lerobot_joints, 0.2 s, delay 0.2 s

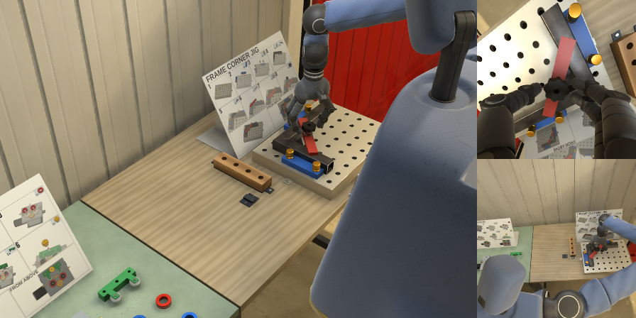R joints 99 71 -113 114 -76 -3 75, 612 -509 137, 0 0 -100, 56 83 0, 54, tips 0 -39 177, 15 37 178, -15 38 178. Torso joints 820. Base. Camera -215 821 1238, 50 -60 -63, -76 -64 0
{"j1.pos": 99.5, "j2.pos": 71.3, "j3.pos": -113.2, "j4.pos": 113.7, "j5.pos": -75.8, "j6.pos": -3.0, "j7.pos": 75.4, "grip.pos": 35, "thumb_x.pos": 0.0, "thumb_y.pos": -38.9, "thumb_z.pos": 176.6, "index_x.pos": 15.2, "index_y.pos": 37.2, "index_z.pos": 177.7, "middle_x.pos": -15.2, "middle_y.pos": 37.7, "middle_z.pos": 178.2, "t1.pos": 820.3, "forward.pos": 0.0, "left.pos": 0.0, "turn_left.pos": 0.0}

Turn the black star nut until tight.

{"j1.pos": 100.3, "j2.pos": 71.3, "j3.pos": -114.4, "j4.pos": 113.8, "j5.pos": -75.3, "j6.pos": -3.1, "j7.pos": 31.4, "grip.pos": 35, "thumb_x.pos": 0.0, "thumb_y.pos": -39.6, "thumb_z.pos": 176.5, "index_x.pos": 15.2, "index_y.pos": 37.3, "index_z.pos": 177.7, "middle_x.pos": -15.2, "middle_y.pos": 37.6, "middle_z.pos": 178.3, "t1.pos": 821.2, "forward.pos": 0.0, "left.pos": 0.0, "turn_left.pos": 0.0}
